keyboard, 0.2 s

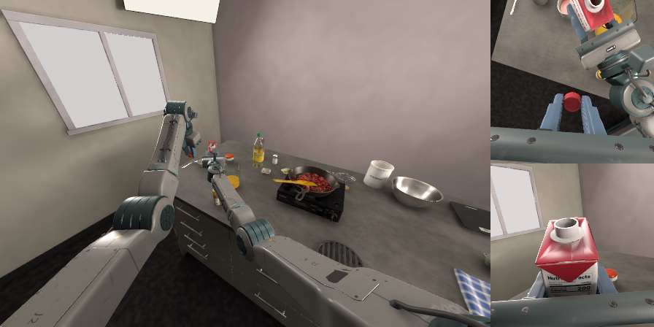R -184 415 825, -23 -5 97, 97 4 23, 45. L -242 331 648, -5 94 33, 93 16 -33, 25. Camera 669, 0 51 86, 100 0 0

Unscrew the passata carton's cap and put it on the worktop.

R> d40 r6 w3 k3 e7 j1 x6 L> x8
